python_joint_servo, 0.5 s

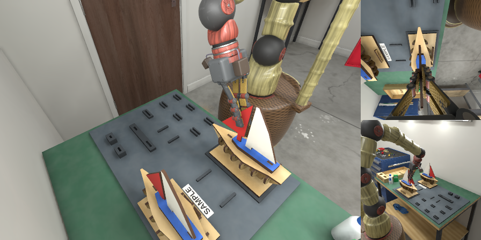R joints -17 -13 29 105 31 58 -97, 429 248 986, -5 45 -89, -99 -11 0, 5. Torso joints 59. Base. Camera 765 501 1361, -36 -63 -69, -85 52 -4
arm.servo_j([-0.291, -0.232, 0.513, 1.827, 0.550, 1.012, -1.686])
arm.gripper.move(0.005)
torso.move(0.059)
base.move(0.000, 0.000, 0.000)

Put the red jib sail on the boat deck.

arm.servo_j([-0.293, -0.230, 0.517, 1.830, 0.551, 1.004, -1.689])
arm.gripper.move(0.000)
